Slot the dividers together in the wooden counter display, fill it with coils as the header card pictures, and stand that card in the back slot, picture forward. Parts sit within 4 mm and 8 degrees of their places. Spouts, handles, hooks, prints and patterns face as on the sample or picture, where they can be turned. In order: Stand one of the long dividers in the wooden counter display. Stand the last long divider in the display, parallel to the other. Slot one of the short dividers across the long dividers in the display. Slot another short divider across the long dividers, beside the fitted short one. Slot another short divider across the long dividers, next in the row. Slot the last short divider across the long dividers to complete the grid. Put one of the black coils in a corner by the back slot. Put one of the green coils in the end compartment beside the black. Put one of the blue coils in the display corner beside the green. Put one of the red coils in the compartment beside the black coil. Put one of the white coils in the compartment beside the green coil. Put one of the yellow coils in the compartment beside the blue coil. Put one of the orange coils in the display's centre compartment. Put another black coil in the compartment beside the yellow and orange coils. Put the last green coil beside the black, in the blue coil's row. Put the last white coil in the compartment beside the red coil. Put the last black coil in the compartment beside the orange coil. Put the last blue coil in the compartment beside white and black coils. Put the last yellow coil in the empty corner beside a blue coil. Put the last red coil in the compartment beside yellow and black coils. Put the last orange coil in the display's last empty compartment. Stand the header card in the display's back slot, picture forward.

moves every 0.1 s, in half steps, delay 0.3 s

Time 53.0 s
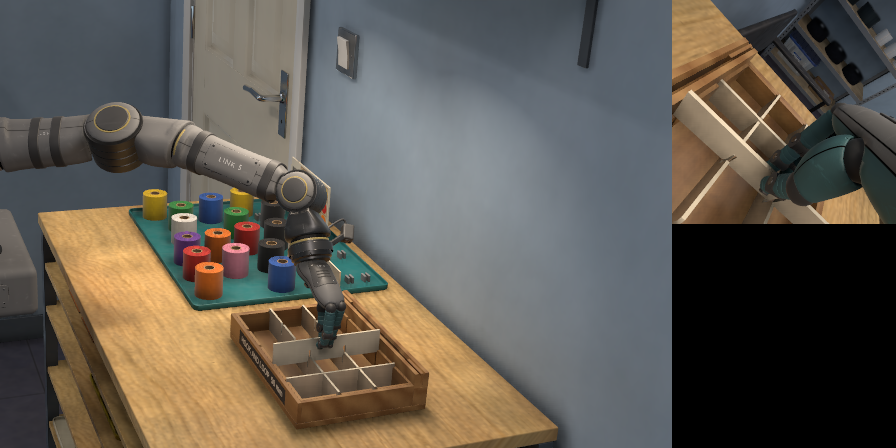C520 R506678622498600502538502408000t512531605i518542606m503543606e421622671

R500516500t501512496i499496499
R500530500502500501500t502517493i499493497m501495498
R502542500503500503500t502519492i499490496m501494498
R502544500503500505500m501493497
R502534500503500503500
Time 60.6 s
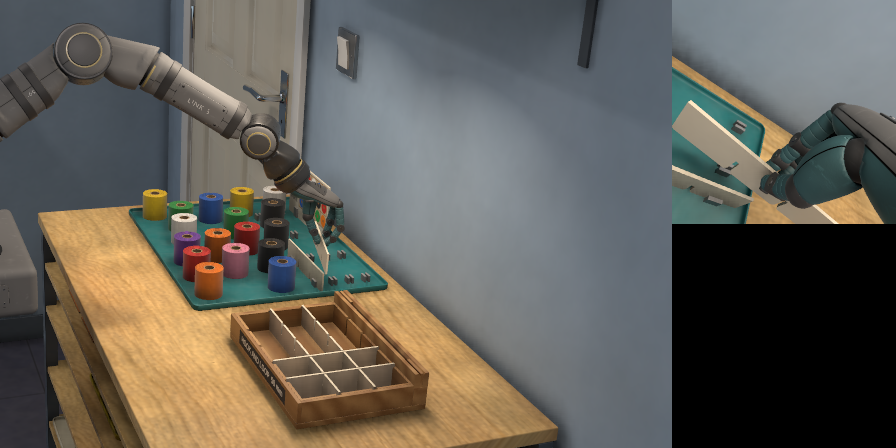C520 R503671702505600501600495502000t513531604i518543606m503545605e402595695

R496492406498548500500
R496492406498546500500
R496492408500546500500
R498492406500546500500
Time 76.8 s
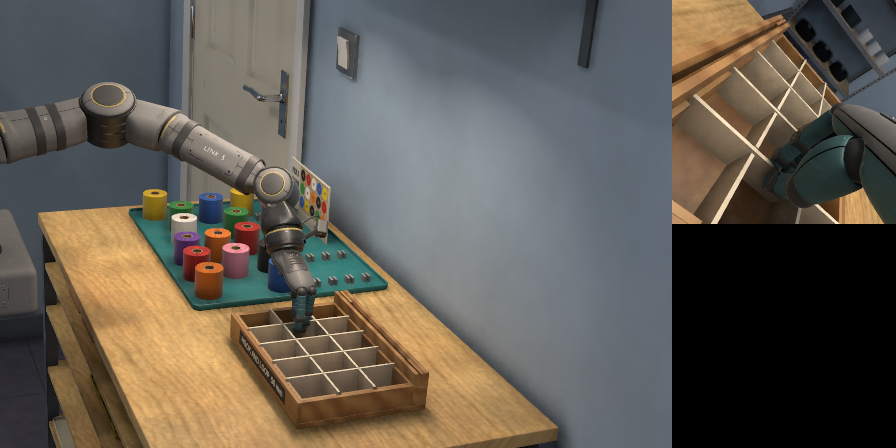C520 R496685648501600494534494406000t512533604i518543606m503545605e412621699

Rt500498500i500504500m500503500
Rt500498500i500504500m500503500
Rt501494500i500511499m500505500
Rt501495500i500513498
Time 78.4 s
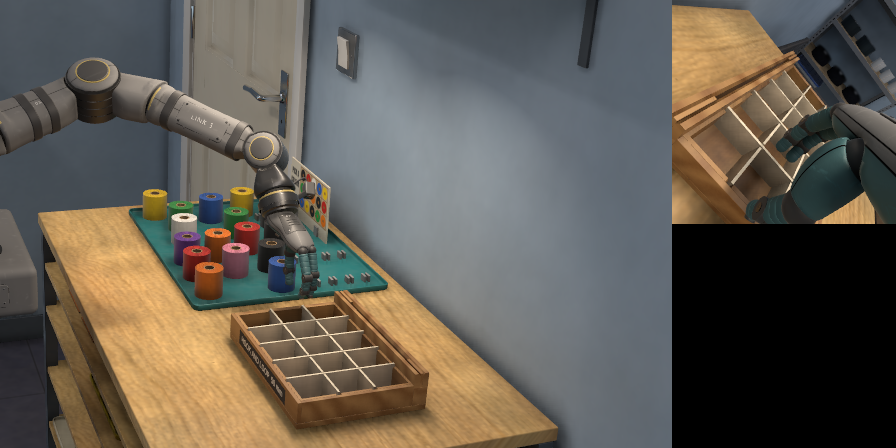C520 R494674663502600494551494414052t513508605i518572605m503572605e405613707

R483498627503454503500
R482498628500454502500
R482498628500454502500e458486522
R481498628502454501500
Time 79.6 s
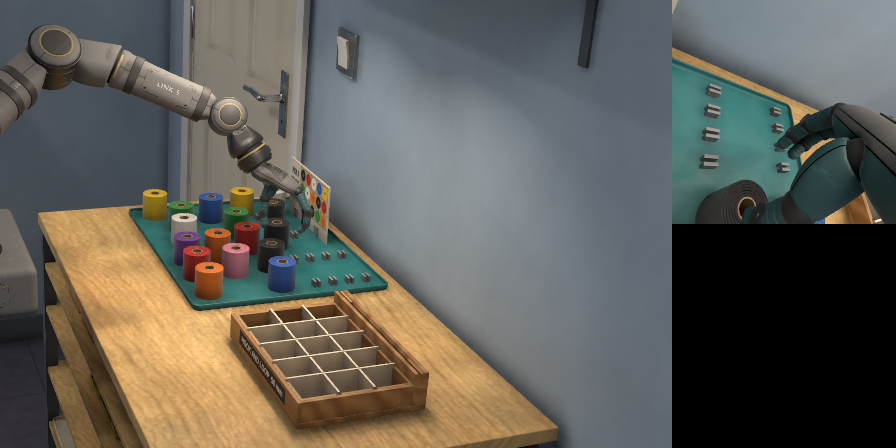C520 R485673728502600498597498478057t513504605i518574605m503574605e385603718

R483498627502454501500
R483498627502454501500
R483498625502454501500
R483498625502454501500
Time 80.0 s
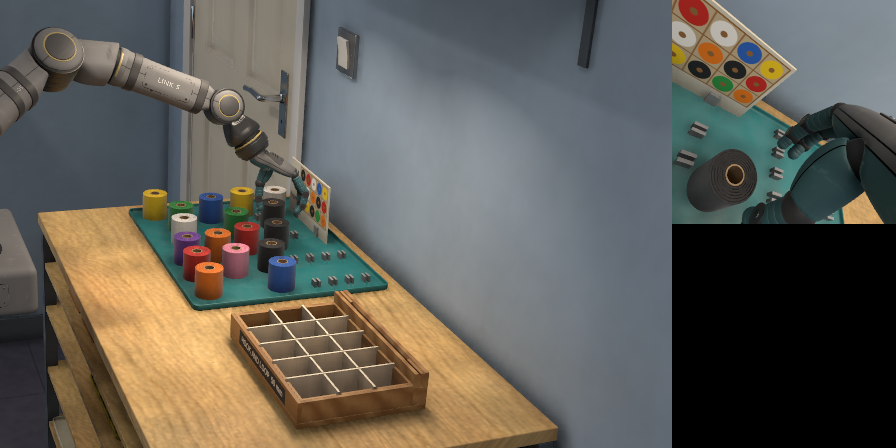C520 R482673753501600498600499508057t513504605i518574605m503574605e386605719

R486508604502462501500
R491522574502472501500
R495526540502484501500
hold
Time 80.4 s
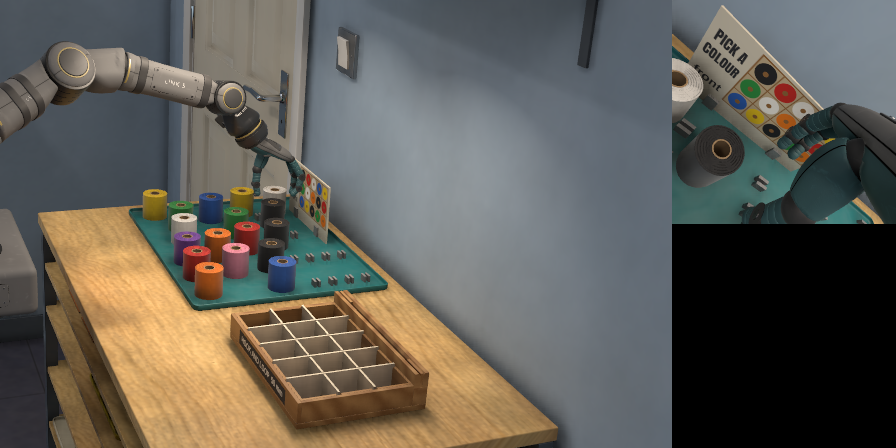C520 R479673772501600499595499531057t513504605i518574605m503574605e390610719

R499506506
hold
hold
hold
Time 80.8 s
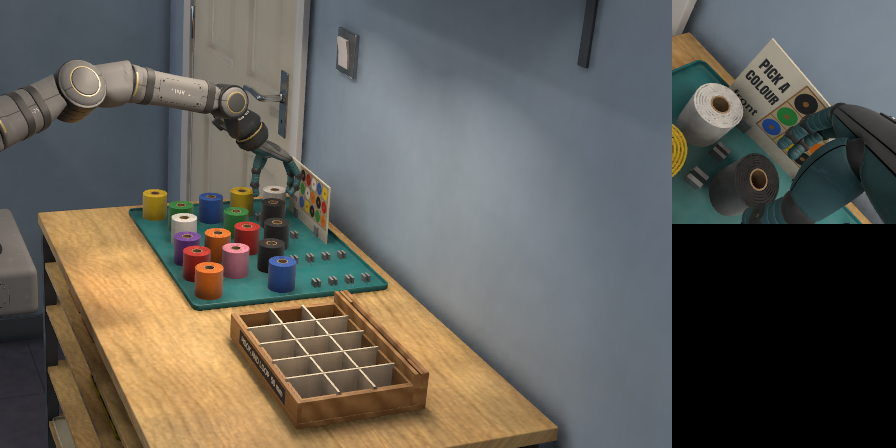C520 R478676780500600500592500540057t513504605i518574605m503574605e394617719

hold
R501512498
R503526497t500503500i500498500m500497500
R503536497t500505500i500495500m500495500
R502534500m500495500
R502522500t500504500i500495500m500495500
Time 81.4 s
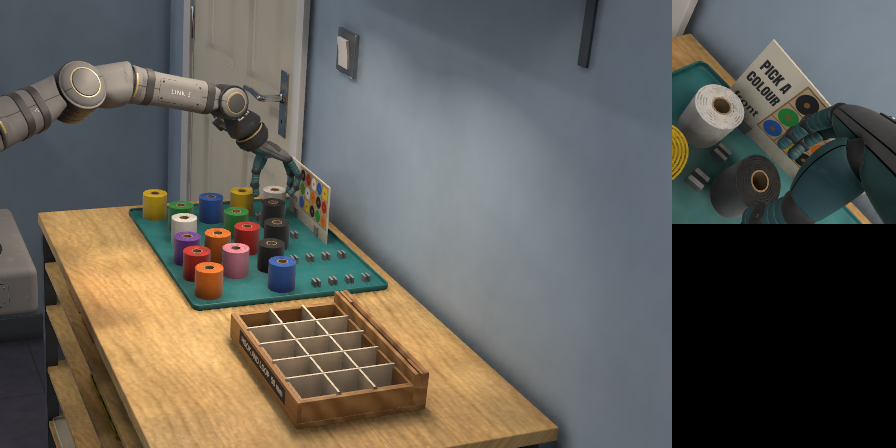C520 R478677780500600500592500540057t513504605i518574605m503574605e394618719

R501512498t500504500i500495500m500495500
Rt500504500i500495500m500495500
Rt500499500i500498500m500495500
Rt500504500i500498500m500499500
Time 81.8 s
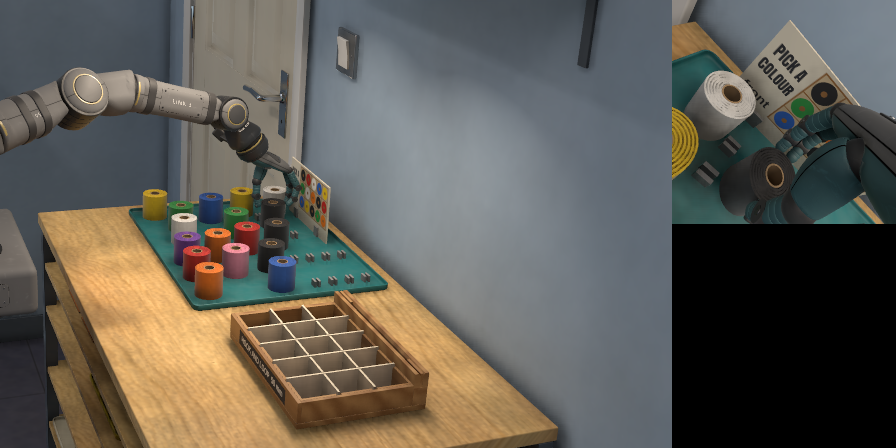C520 R478683780500600500592500540047t513509605i518569605m503569605e395621719

Rt501511499i500494499m500499499
Rt501518498i500491499m500497499
Ri500490499m500495499
R500486498t501518497i500488498m500493499
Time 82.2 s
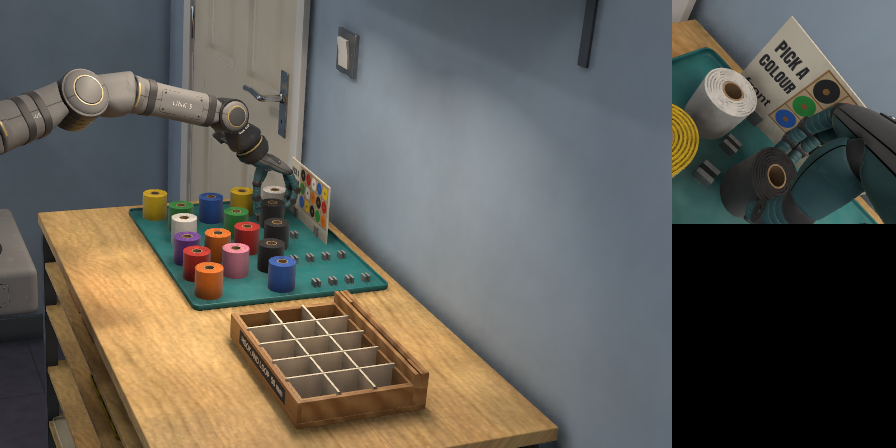C520 R478683780500600500592500540043t513510605i518566605m503566605e395621719

R501460498
R504432485500504500500i499488498
R510408463500510500500e482444494
R517410432500518500500e473430492
R522430404500526500500
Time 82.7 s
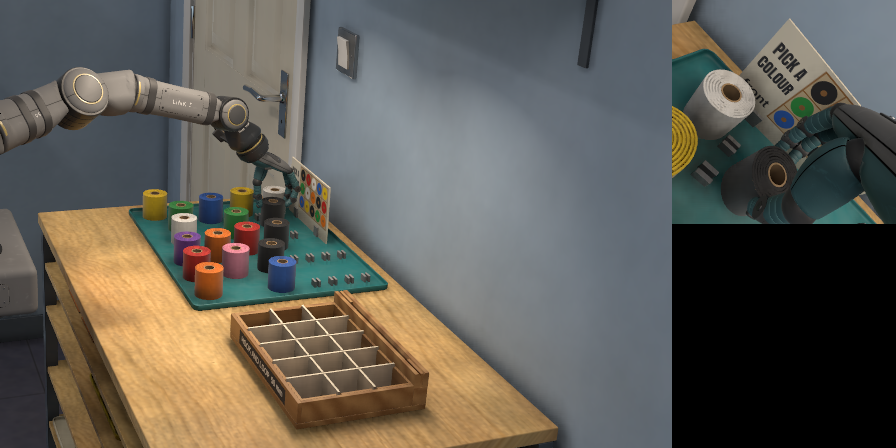C520 R478680780500600500592500540041t513511605i518565605m503565605e395618718

R527460380500532500500
R528482370500534500500
R529492365500536500500
R530494367500536500500
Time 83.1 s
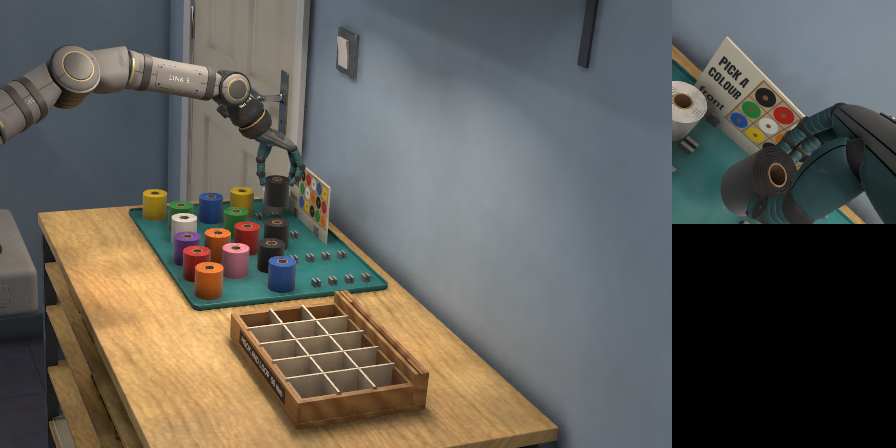C520 R481667771500600500595500532041t513511605i518565605m503565605e391609717

R532496367498536500500
R532496367498536500500
R531496365498536500500
R532496367500536500500
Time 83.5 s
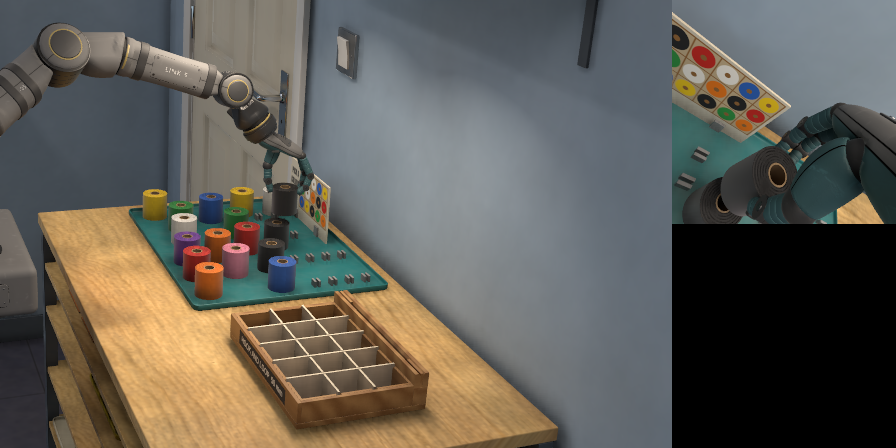C520 R485665749500600501599499512041t513511605i518565605m503565605e389600714

R530496367500536500500
R532496367500536500500e521502485
R530496367500536500500
R530498367500536500500
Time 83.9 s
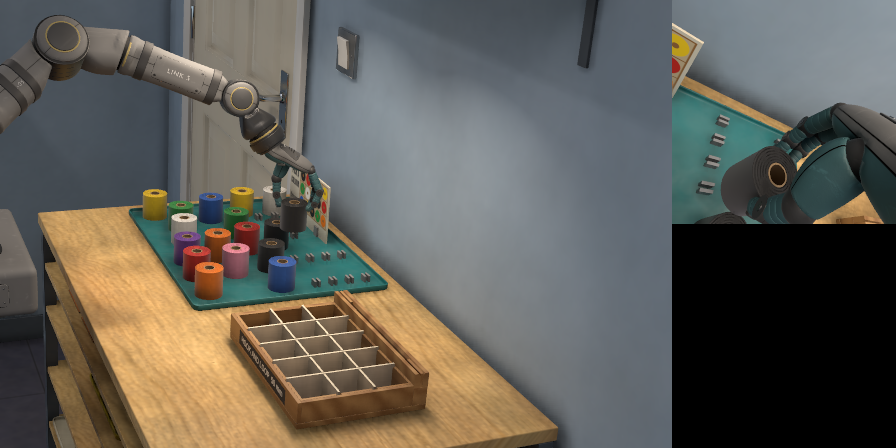C520 R491664727500600500600500491041t513511605i518565605m503565605e390597711

R532498367500536500500
R532498367498536500500
R532496367498536500500
R530496367500536500500
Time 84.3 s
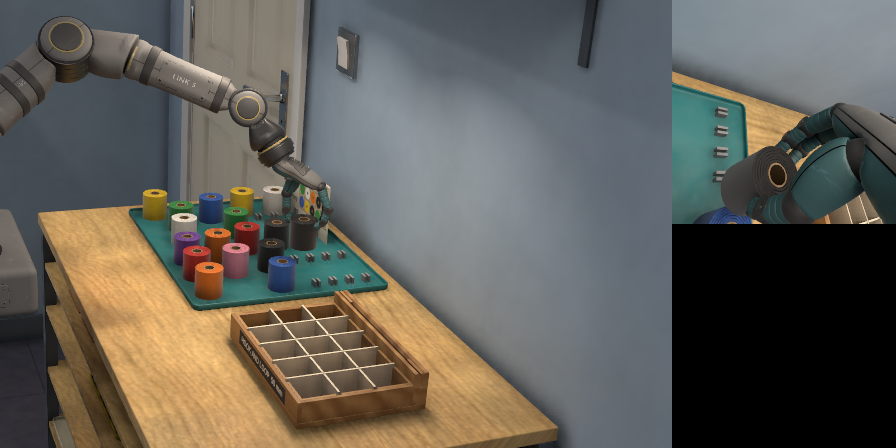C520 R496664702500600501595500468041t513511605i518565605m503565605e395597707

R530496367500536500500
R530496369500536500500
R526504387500530500500t500517497m501494498
R519520415500522500500
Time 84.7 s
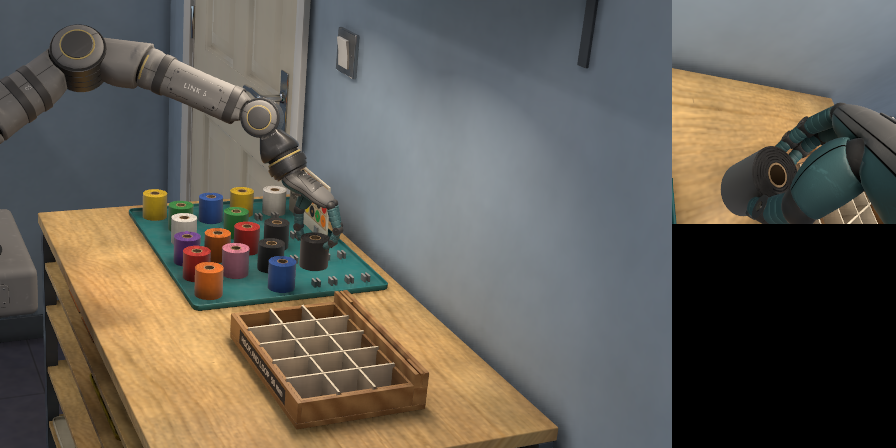C520 R502663679500600500586500448041t513511605i518565605m503565605e403600701

R510526448500514500500
R504520474
R502508491
hold
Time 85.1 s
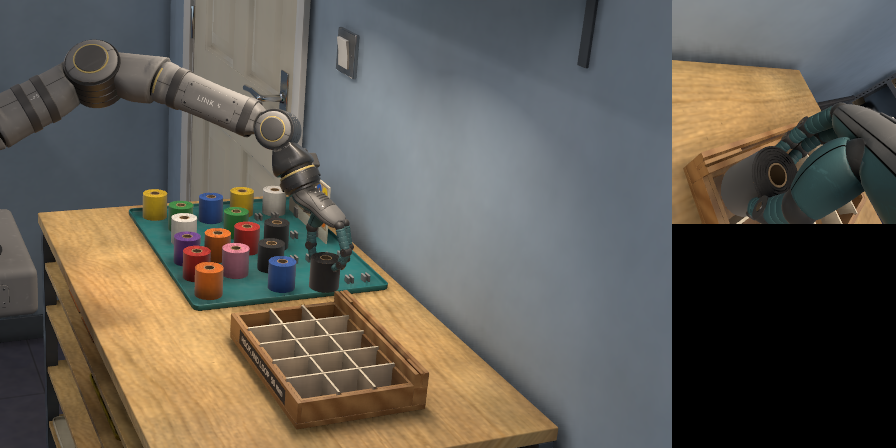C520 R505664663500600500577500436041t513511604i518565605m503565605e408604695

hold
hold
hold
R502516500
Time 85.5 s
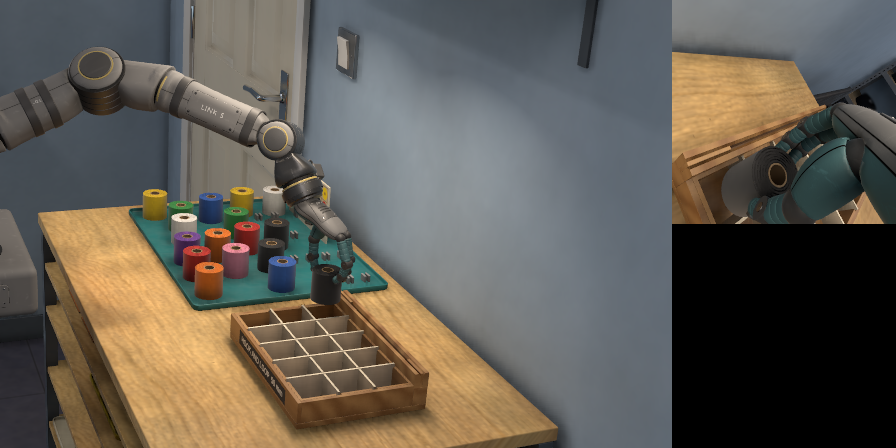C520 R506667660500600500575500433041t512511604i518565605m503565605e410606694

R502536501
R502554501
R502558500
R500556500
R500550498
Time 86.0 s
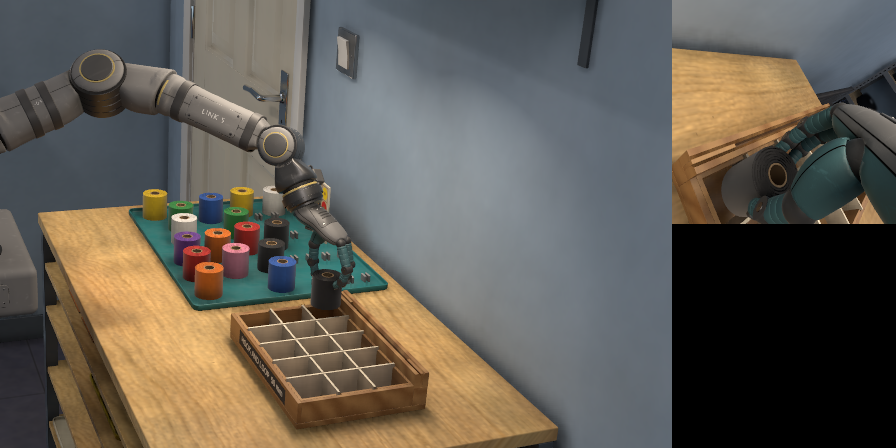C520 R506671660500600500575500433041t512511604i518565605m503565605e411608694

R500534500
hold
hold
hold
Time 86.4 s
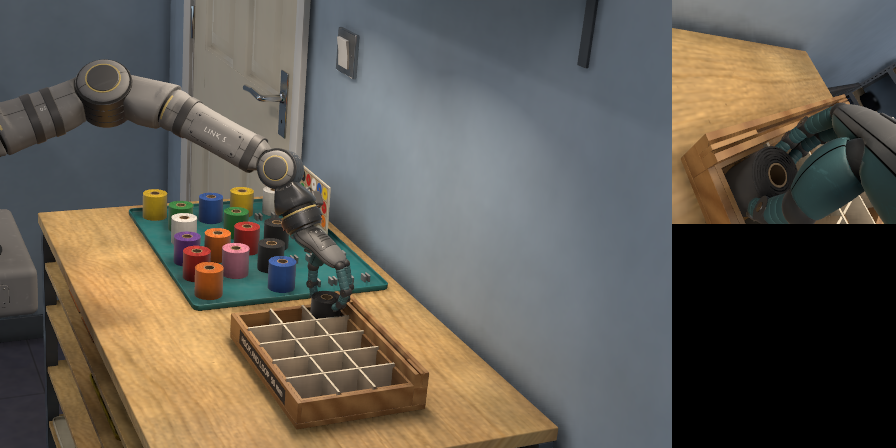C520 R506680660500600500575500433041t512511604i518565605m503565605e412611695

hold
Rt501509499i500494499m500497499
R500498498t499500500i500499500m500499500
Rt500499500i500501500m500501500
Rt500499500i500502500m500502500
R500498500t500499500i500503500m500503500
Rt500498500i500503500m500503500
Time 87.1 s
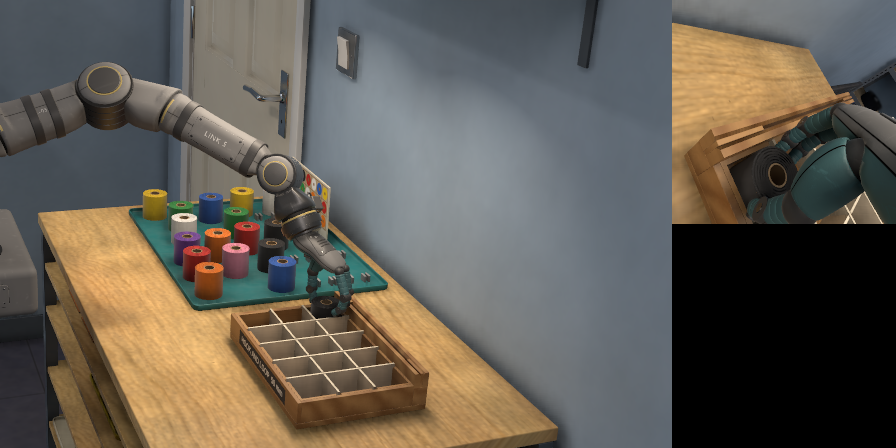C520 R506681660500600500575500433044t512509604i518566605m503566605e412612695

Rt500497500i500503500m500503500
Rt500499500
R500484500m500502500
R500460500e493490506
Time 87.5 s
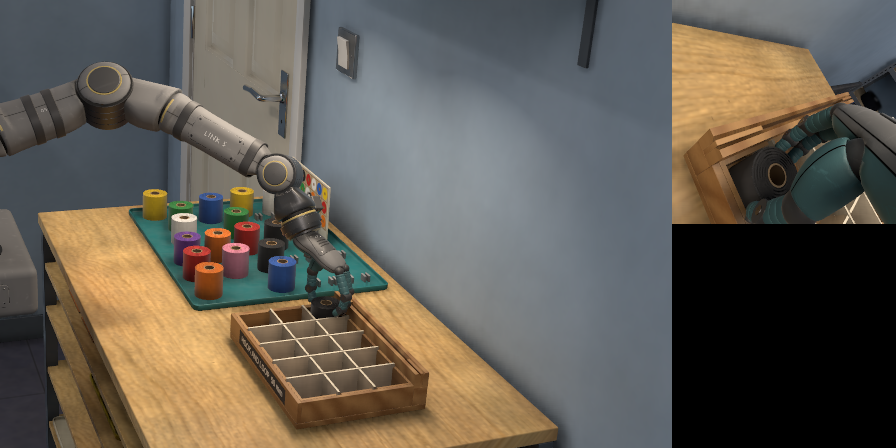C520 R506681660500600500575500433048t512508604i518569605m503568605e412612695

R488444517t501497500i500504500m500504500e478474520
R467444549500498500500
R444460583
R430478603500498500500t500499500
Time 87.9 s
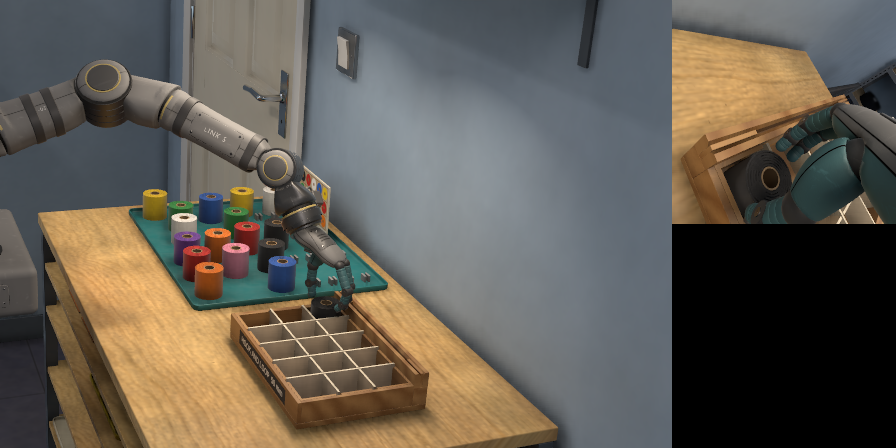C520 R506677660500600500575500433051t512507604i518571605m503571605e412611695

R426492610500498500500
R424500613
R424502611498496500500
R424502613
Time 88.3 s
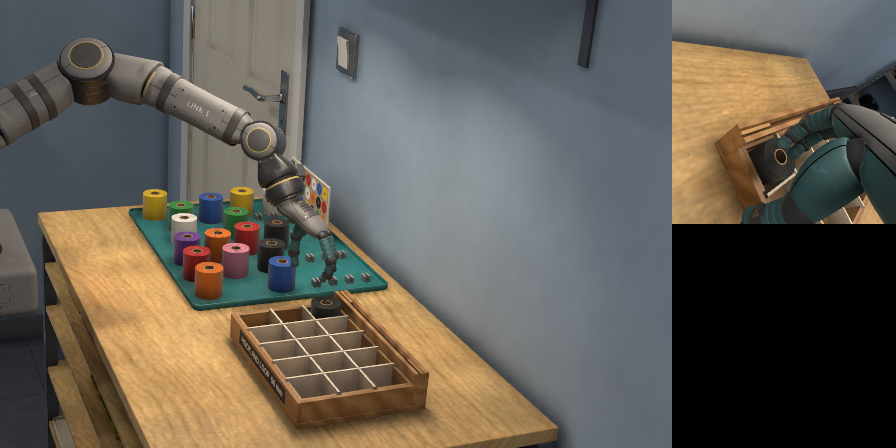C520 R497671673500600500575500434057t513504604i518574605m503574605e403604703

R424502611
R424502613500498502500
R424502613e420508542
R424502611500496502500e421512538
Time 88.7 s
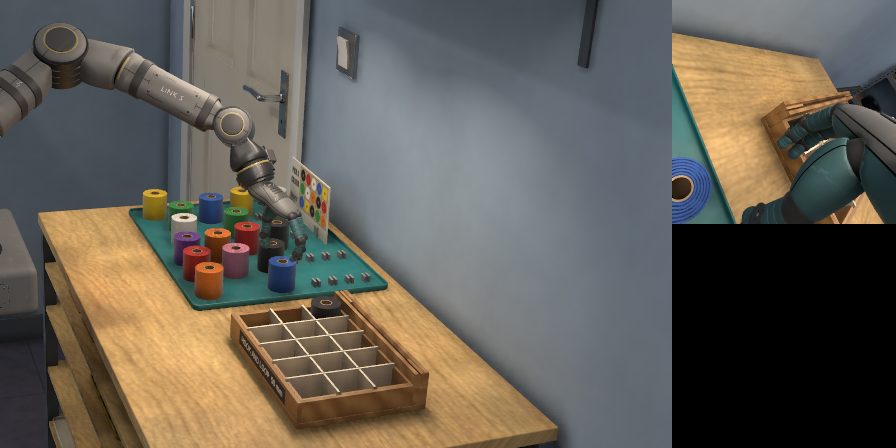C520 R485671692501600500577499436058t513504604i518574605m503574605e390601714

R424502611
R424502611
R424502613500498500500
R424502613
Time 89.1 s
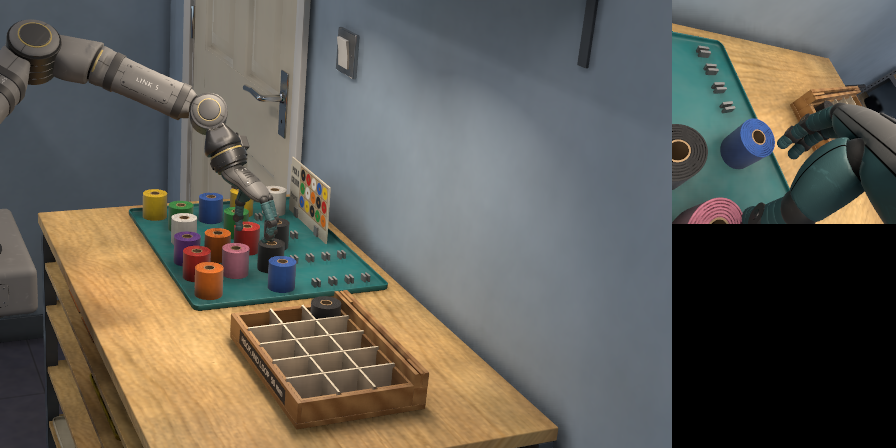C520 R472671712500600500578499437058t513504604i518574605m503574605e376602722

R424502613500496500500
R424502613
R426502612500496502500
R426504610
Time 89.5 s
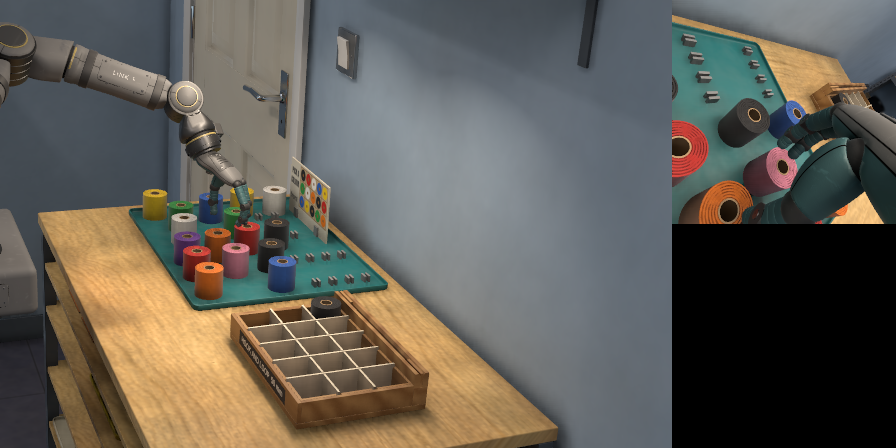C520 R459672731501600500578499438058t513504604i518574605m503574605e364605726

R426502610500496502500e469530509
R426502610
R435508598
R451524571
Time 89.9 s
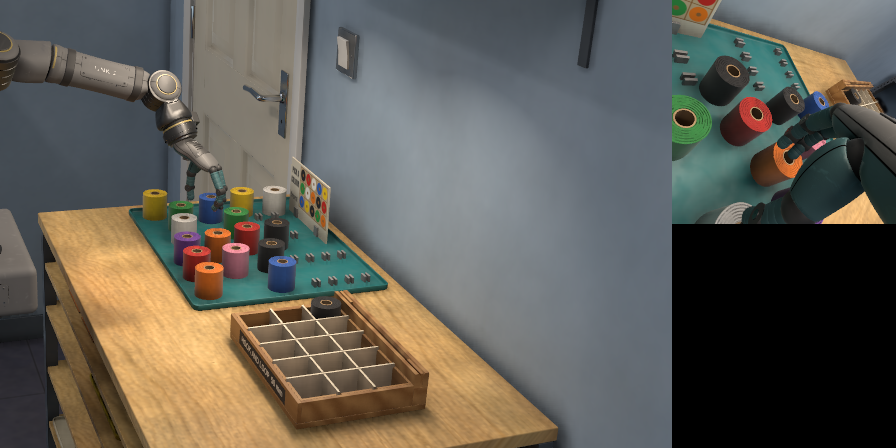C520 R444672752500600499580499439058t513504604i518574605m503574605e355609728

R471528542
hold
R497508505
hold
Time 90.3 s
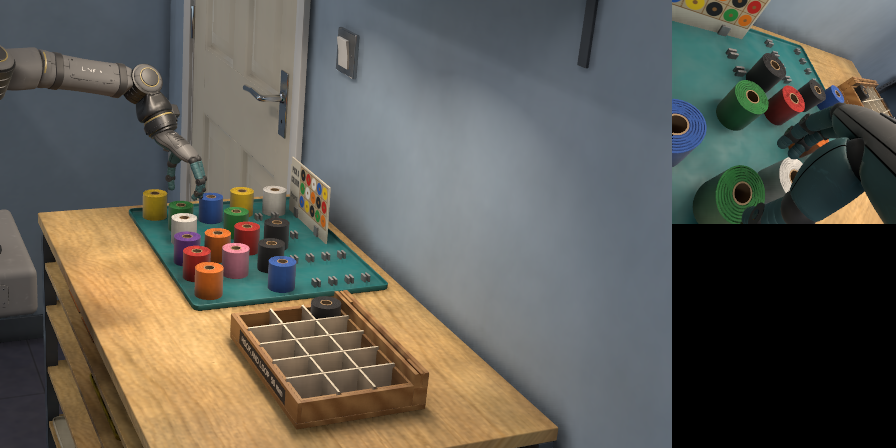C520 R435675766500600499580499440058t513504604i518574605m503574605e353615730

hold
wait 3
R502498500
hold
hold
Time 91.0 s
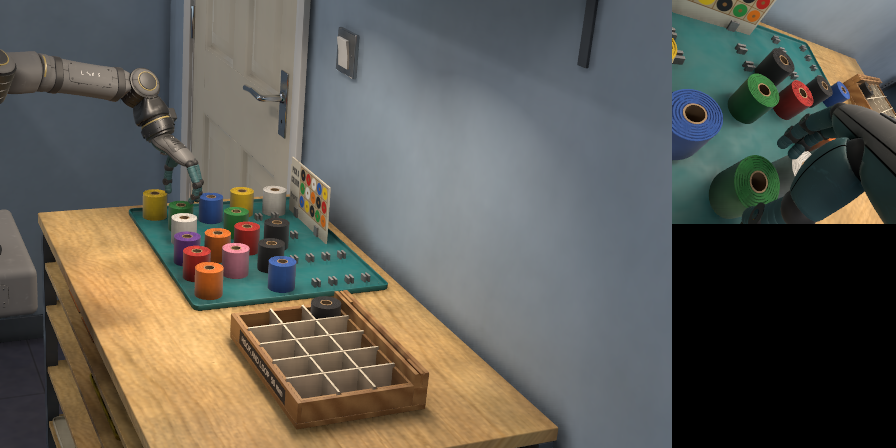C520 R434676767500600500580500440058t513504604i518574605m503574605e353615730

hold
R501512498
R501526498t500503500i500498500m500497500
R501538496t500505500i500495500m500495500
R501536496t500505500
R501526498t500505500i500495500m500495500
Rt500505500i500495500m500495500
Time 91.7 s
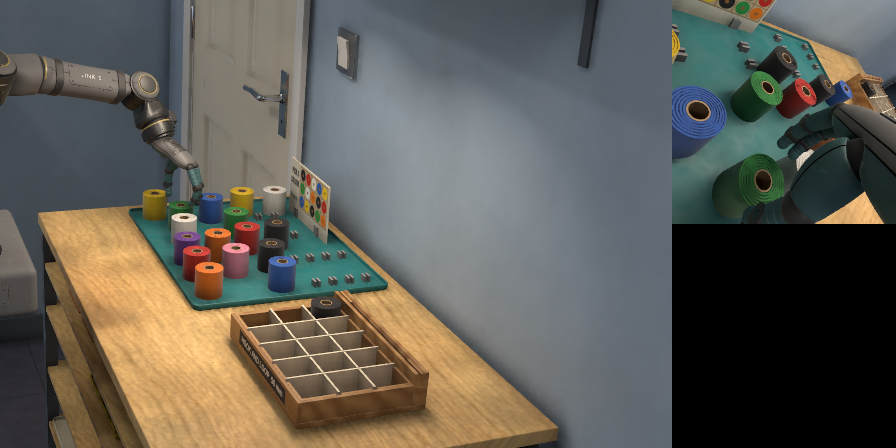C520 R434679767500600500580500440055t513505604i518573605m503573605e353616730

Ri500495500m500495500
Rt500499500i499500500m500498500
Rt500506500i500497500
Rt501513499i500493499m500498500
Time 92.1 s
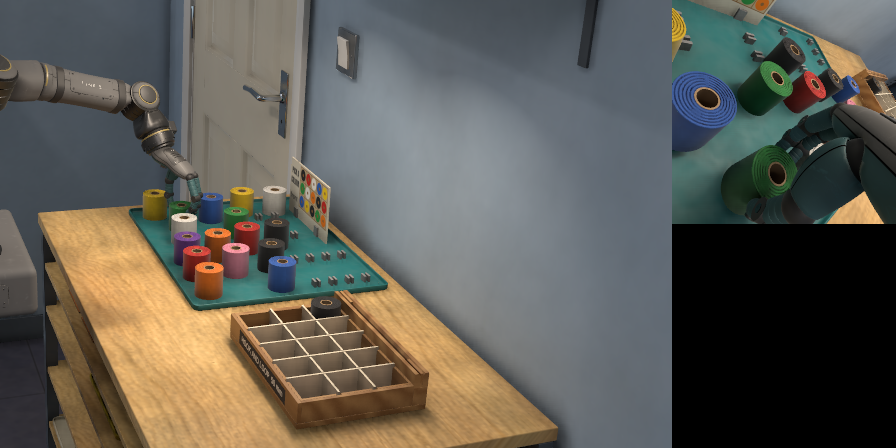C520 R434683767500600500580500440045t513510605i518568605m503567605e354618731

Rt501518497i500490498m500496499
hold
R501484498t501517497i499488498m501493499
R501456498
R504422493
R510392483
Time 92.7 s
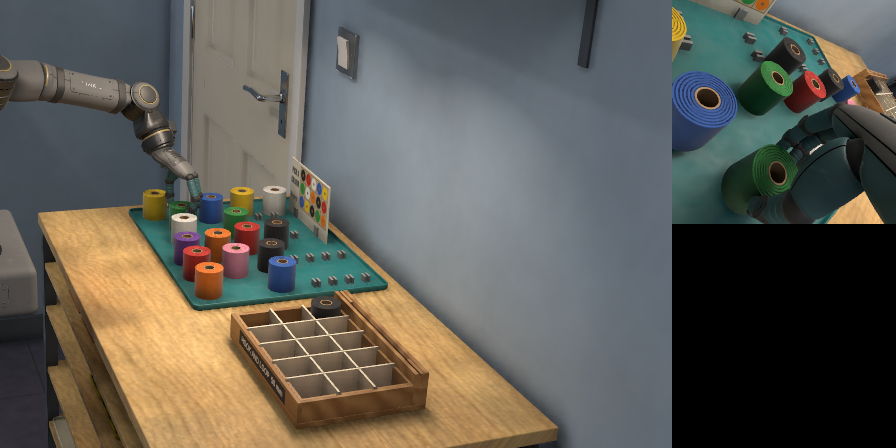C520 R434683767500600500580500440042t513512604i518567605m503566605e354618731

R523394457
R539418425e491446480
R555452396500498500500e493456481
R566478379
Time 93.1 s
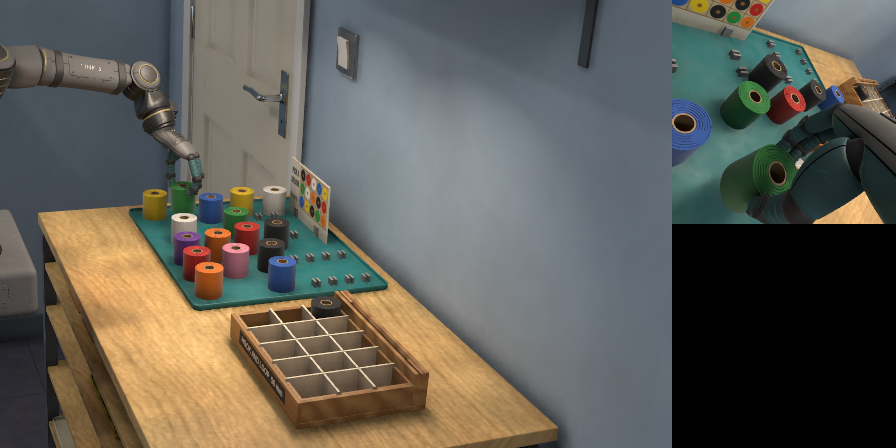C520 R435670766500600500580500440042t513512604i518567605m503566605e353613729

R568494372
R568500371
R568502371
R568500371
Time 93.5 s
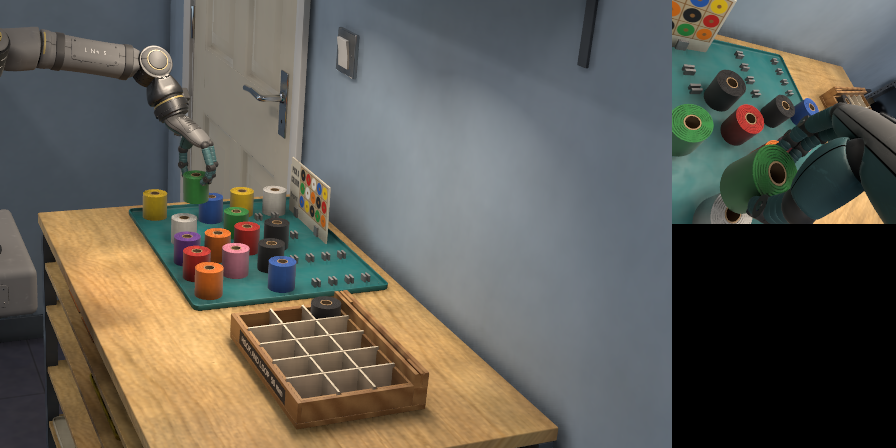C520 R446662746500600500581500441042t513512604i518567605m503566605e353603725

R568500371
R568500371
R568500371
R569500370e566480476
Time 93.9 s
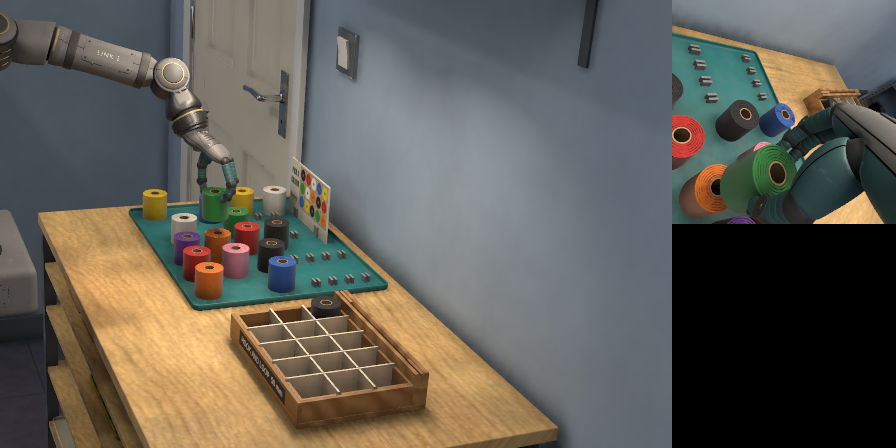C520 R455662727500600500581500441042t513512604i518567605m503566605e357598723

R568502371
R568502372
R568502372
R568500372
